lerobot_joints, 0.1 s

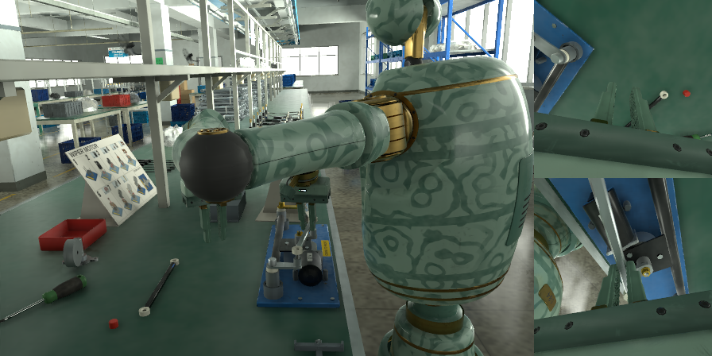R joints 85 -13 -92 101 129 -133 55, 282 88 136, 5 -20 -98, 95 30 -2, 11. L joints 89 79 -82 130 124 -110 -126, 361 336 182, 0 0 -100, 54 84 0, 20. Torso joints 318. Base. Camera -192 929 500, 56 -79 -25, -82 -57 -4
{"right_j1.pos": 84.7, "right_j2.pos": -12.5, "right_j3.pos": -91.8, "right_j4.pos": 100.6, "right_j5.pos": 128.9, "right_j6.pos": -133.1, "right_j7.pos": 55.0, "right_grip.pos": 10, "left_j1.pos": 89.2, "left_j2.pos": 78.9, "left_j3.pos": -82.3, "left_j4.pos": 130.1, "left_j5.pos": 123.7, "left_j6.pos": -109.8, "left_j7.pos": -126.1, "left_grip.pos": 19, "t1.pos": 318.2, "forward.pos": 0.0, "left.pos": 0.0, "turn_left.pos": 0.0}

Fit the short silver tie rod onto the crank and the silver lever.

{"right_j1.pos": 82.2, "right_j2.pos": -10.9, "right_j3.pos": -90.9, "right_j4.pos": 102.2, "right_j5.pos": 125.7, "right_j6.pos": -132.4, "right_j7.pos": 54.0, "right_grip.pos": 0, "left_j1.pos": 89.2, "left_j2.pos": 78.9, "left_j3.pos": -82.3, "left_j4.pos": 130.1, "left_j5.pos": 123.7, "left_j6.pos": -109.8, "left_j7.pos": -126.0, "left_grip.pos": 19, "t1.pos": 318.1, "forward.pos": 0.0, "left.pos": 0.2, "turn_left.pos": 0.0}
